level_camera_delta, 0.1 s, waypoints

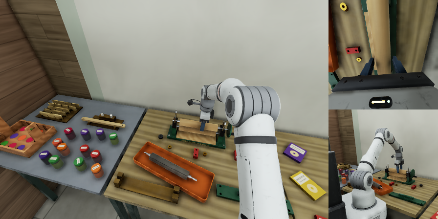R 219 620 615, 0 100 0, 23 0 97, 53. Camera 728, 0 63 78, 100 0 0

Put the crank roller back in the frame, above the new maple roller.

R500501500500501500519
